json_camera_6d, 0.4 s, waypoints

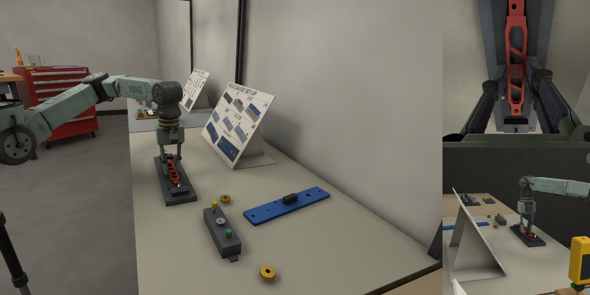R -165 66 805, -2 93 37, -94 11 -33, 26. Camera 1206, 2 -93 -37
{"arm": {"position": [-0.165, 0.066, 0.805], "rotation": [0.350, 0.357, -0.866, -0.937, 0.109, -0.333], "gripper": 0.026}}

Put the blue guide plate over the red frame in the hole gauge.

{"arm": {"position": [-0.165, 0.066, 0.805], "rotation": [0.350, 0.353, -0.867, -0.936, 0.109, -0.334], "gripper": 0.039}}
